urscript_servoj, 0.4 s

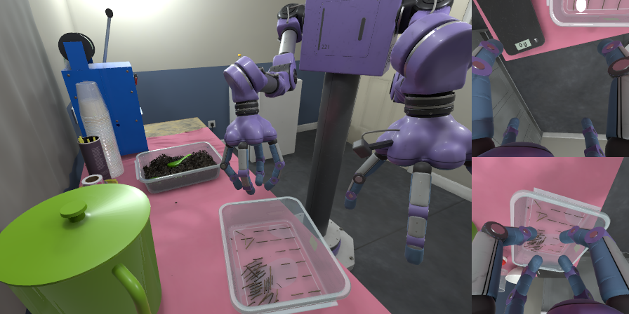R joints 49 -18 53 36 -110 -58, 764 9 918, 18 25 -95, -29 94 20, 60, tips 0 -45 179, 35 0 179, 0 35 179, -35 0 179. L joints 56 3 55 42 -137 136, 763 347 983, 5 20 -98, 1 -98 -20, 195, tips 0 110 179, 110 0 179, 0 -110 179, -110 0 179. Camera 1220 286 1276, -71 -53 -46, -59 81 -1
servoj([0.8601, -0.3174, 0.9260, 0.6238, -1.9149, -1.0093]) # right
rq_move(177) # right
set_thumb([0.000, -0.045, 0.179]) # right
set_index([0.035, 0.000, 0.179]) # right
set_middle([0.000, 0.035, 0.179]) # right
set_ring([-0.035, 0.000, 0.179]) # right
servoj([0.9756, 0.0564, 0.9551, 0.7243, -2.3873, 2.3704]) # left
rq_move(0) # left
set_thumb([0.000, 0.110, 0.179]) # left
set_index([0.110, 0.000, 0.179]) # left
set_middle([0.000, -0.110, 0.179]) # left
set_ring([-0.110, 0.000, 0.179]) # left

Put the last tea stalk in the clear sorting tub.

servoj([0.8027, -0.2492, 1.1407, 0.8026, -2.1548, -0.9224]) # right
set_middle([0.000, 0.035, 0.178]) # right
